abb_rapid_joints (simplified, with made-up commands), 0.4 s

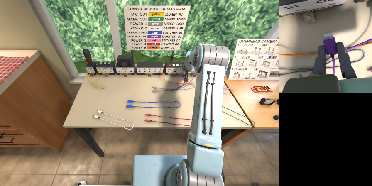R joints 11 52 -3 76 1 42 -35, 726 -137 865, 30 2 -95, 6 -100 0, 20. Torso joints 484. Base. Head 0 49. Camera 17 184 1469, 66 0 -75, 0 -100 0
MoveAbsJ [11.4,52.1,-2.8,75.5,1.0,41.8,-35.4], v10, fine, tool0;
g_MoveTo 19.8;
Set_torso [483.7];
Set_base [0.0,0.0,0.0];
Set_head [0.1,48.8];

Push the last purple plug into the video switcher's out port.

MoveAbsJ [10.6,57.2,-4.5,67.2,1.3,43.5,-32.2], v100, fine, tool0;
g_MoveTo 0.0;
Set_base [-0.1,0.2,0.0];
Set_head [0.0,48.8];
